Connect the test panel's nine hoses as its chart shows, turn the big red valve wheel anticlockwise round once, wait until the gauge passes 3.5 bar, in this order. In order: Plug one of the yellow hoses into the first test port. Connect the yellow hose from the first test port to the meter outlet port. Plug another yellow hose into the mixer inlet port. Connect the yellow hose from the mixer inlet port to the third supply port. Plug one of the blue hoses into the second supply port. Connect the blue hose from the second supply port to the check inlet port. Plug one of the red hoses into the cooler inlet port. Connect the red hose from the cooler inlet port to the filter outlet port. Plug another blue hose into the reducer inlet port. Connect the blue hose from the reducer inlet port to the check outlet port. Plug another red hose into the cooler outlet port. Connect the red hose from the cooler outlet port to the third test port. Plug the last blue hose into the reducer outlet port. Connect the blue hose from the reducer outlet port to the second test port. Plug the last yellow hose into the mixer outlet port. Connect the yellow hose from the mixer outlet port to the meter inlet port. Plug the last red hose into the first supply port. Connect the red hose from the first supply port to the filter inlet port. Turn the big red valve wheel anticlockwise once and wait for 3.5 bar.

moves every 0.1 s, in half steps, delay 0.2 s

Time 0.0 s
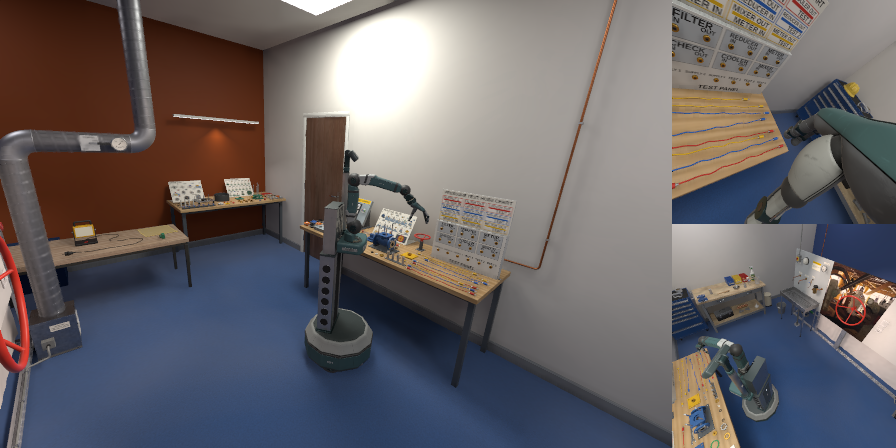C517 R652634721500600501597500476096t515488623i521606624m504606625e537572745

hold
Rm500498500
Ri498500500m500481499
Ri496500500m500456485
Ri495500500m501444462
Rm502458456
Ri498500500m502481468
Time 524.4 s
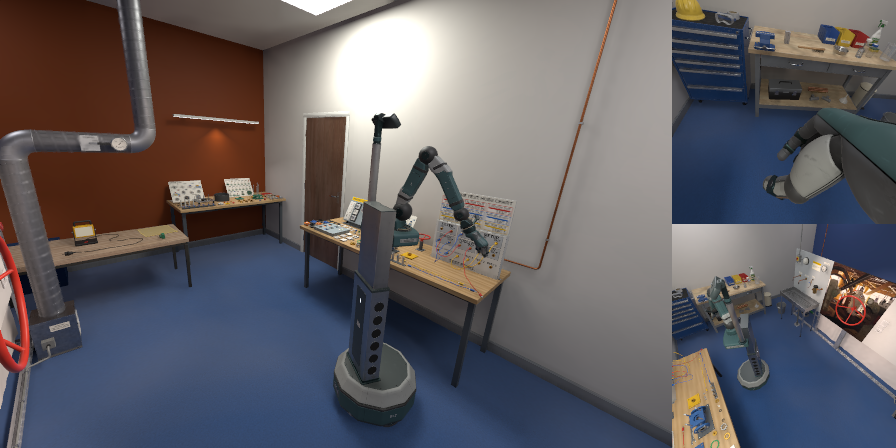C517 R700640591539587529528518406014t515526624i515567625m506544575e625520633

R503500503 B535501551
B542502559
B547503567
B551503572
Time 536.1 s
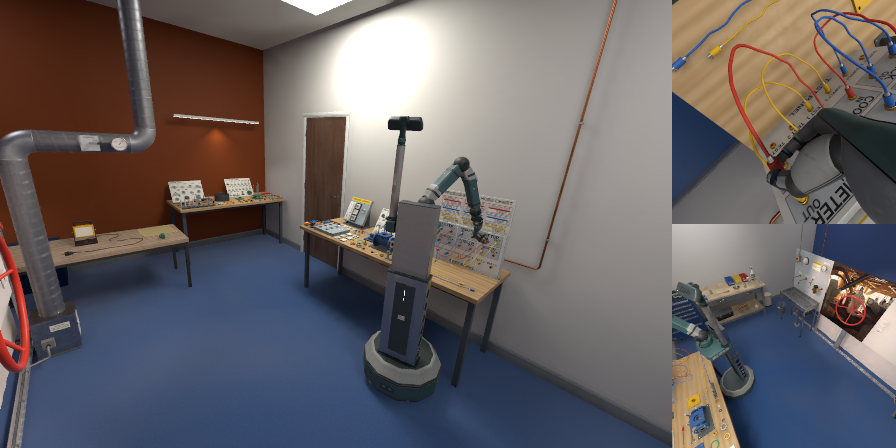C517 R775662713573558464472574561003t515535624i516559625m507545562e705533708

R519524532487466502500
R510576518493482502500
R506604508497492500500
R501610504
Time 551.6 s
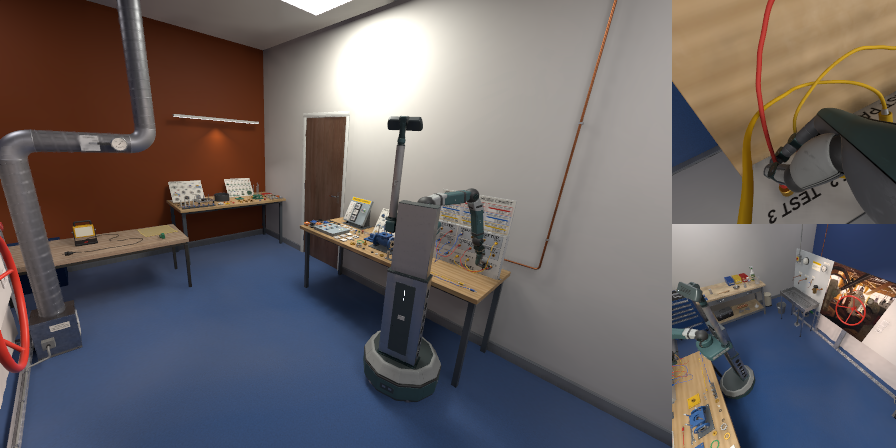C517 R796718723582554479459580544000t521538624i520552626m506545562e735584718

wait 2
R516494510t495511496i499487495m500500501
R510494507t495504498i498495497m500499505
R504496501t494495500i497506499m500498510
R500496497500498497500t494492500i497511499m500500508
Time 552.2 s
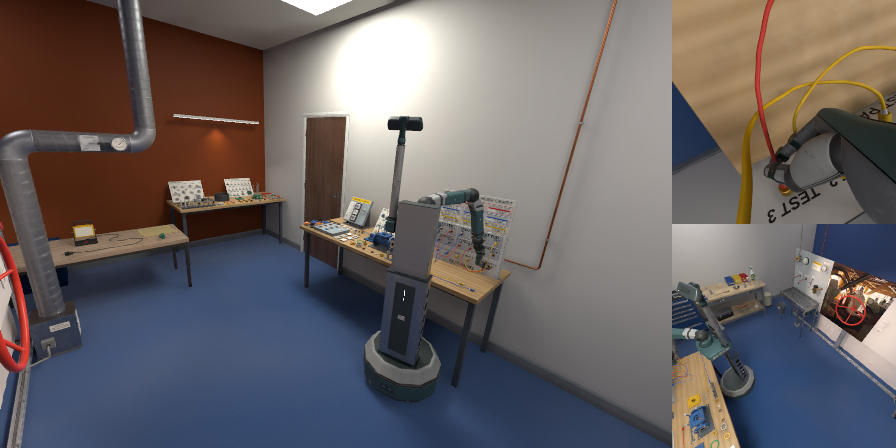C517 R796718723582553479459580544000t521538624i520552626m506545563e735584718

R496498496t494492501i497512500m500500508
R490500493t496493500i497510500m500501506
R491502492500500500500t499498500
Ri499500500m500500503
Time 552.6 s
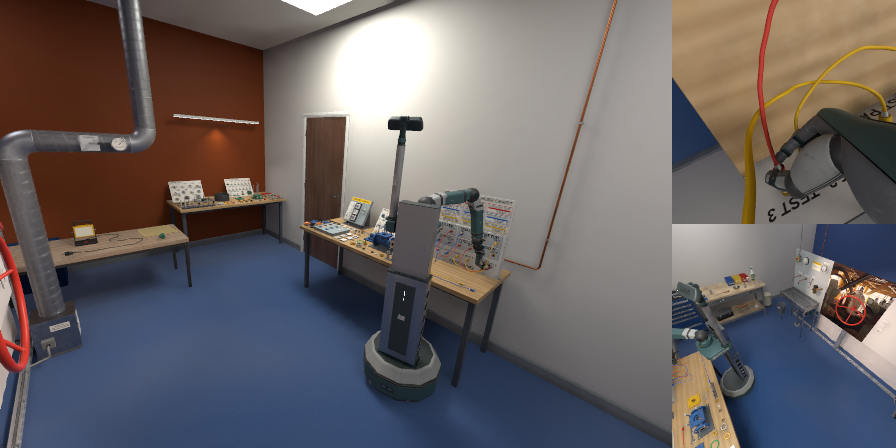C517 R795718722583552479460581543006t515532624i517561625m506544572e735583717

Rt501501500
Ri500497500
hold
R500500500m500500499
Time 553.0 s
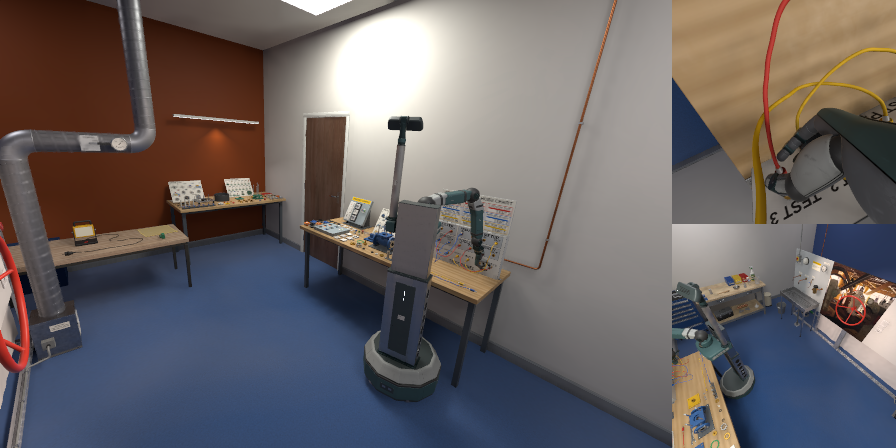C517 R794718721583552479460581543010t514530624i515565625m506544577e735583717

Rt500505500i500496500m500500498
hold
Ri500496500m500500498
Rt500504500i500495500
Rt500504500
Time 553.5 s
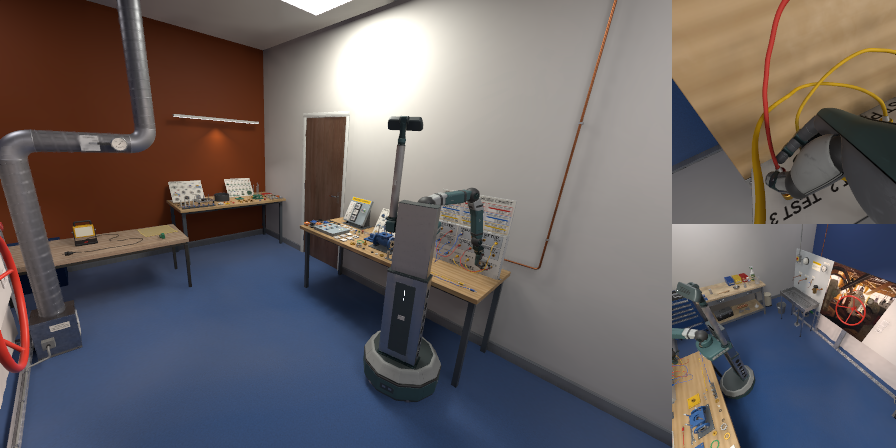C517 R794718721583552479460581543004t515533624i515561625m506544575e735583717

Rt500504500i500495500
Rt500504500
R501500501t500502499
R506500506t501507498i502492498m500500499
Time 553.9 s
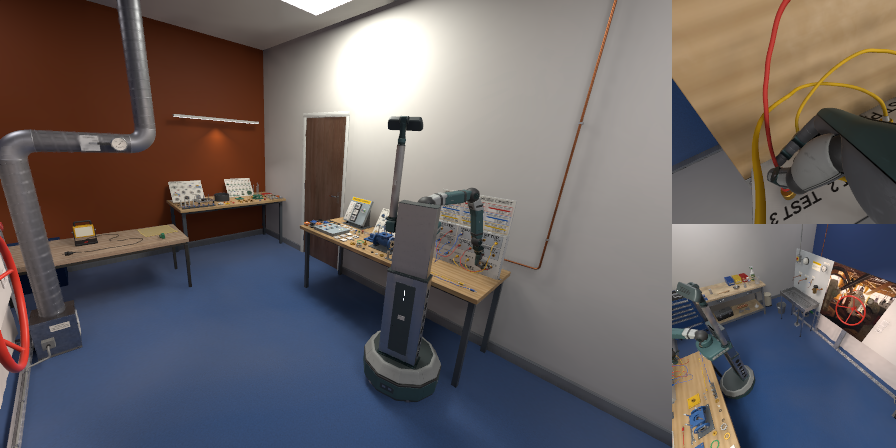C517 R794718721583552479460581543000t515537625i516557626m506544574e735583717

R511500508t501512496i502488496m500500497
R514498511t501515495i503485494
R517496511m500500497
R519494512m500500497
